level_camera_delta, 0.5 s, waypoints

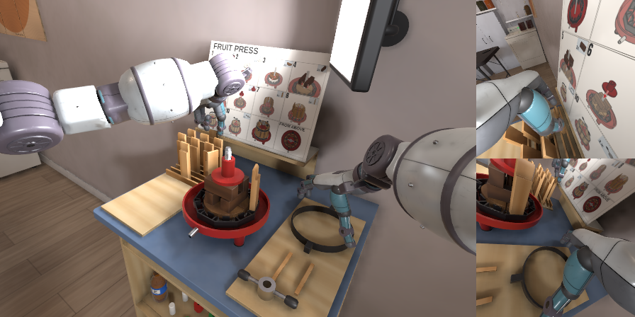R 236 442 529, 0 100 0, -34 0 94, 119, tips 22 -38 136, 30 153 137, 6 153 138. L -71 337 848, 17 95 26, 82 1 -58, 22, tips 21 -29 153, 22 -88 155, 9 -55 92. Base. Camera 489, 2 47 88, 100 -5 0

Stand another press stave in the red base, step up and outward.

R500499500t500500500i500500500m500500500 L499507501500499500478t500493500i501508500m500500500 B500500500
